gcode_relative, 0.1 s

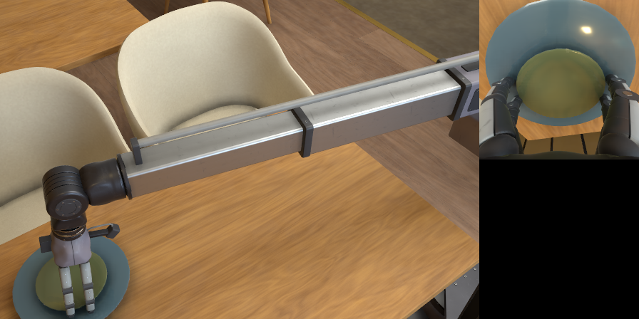R 336 1107 36, 4 15 -99, -97 25 0, 126, tips 18 -78 144, 18 79 144, -18 77 145, -18 -72 146. Camera -328 1168 972, 57 -40 -72, -58 -82 0

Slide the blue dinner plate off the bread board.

G91 G1 X0.0 Y0.0 Z0.0 A0.0 B0.0 C0.0 S124.8
M100 (index) 0.0 -1.5 -0.3
